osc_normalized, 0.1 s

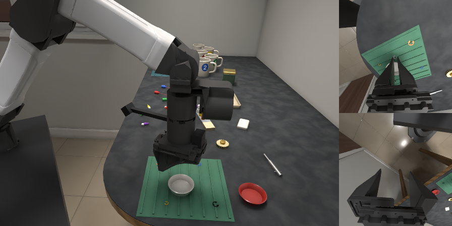R 288 -414 171, -1 2 -100, -1 100 2, 75. L 376 56 47, 0 -2 -100, 81 58 -1, 10. Camera 182 -294 403, 46 75 -48, 86 -51 2

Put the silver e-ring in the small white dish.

[0.000, 0.000, 0.000, 0.000, 0.000, 0.000, -1.00, 0.039, -0.090, -0.012, 0.000, 0.000, 0.000, 0.81]
